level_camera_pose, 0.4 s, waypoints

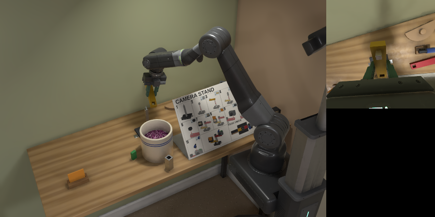R -111 1001 1483, -23 97 5, 92 20 32, 31. Base. Camera 1191, -3 60 80, 100 5 0
R472750621477597505592520532031 B500500500

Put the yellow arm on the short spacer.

R467743614484599505571508570021
